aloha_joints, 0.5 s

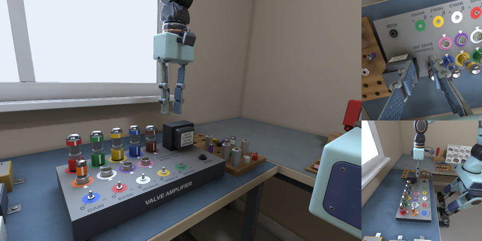R joints -5 23 7 110 -3 47 9, 472 86 208, 0 1 -100, -7 100 1, 32. Torso joints 388. Base. Camera 51 382 297, 76 -60 -24, -61 -79 5
[-0.085, 0.400, 0.121, 1.923, -0.049, 0.821, 0.160, 0.23, 0.388, 0.000, 0.000, 0.000]

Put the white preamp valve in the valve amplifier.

[0.106, 0.421, -0.022, 1.949, 0.023, 0.769, 0.206, 0.23, 0.388, 0.000, 0.000, 0.000]
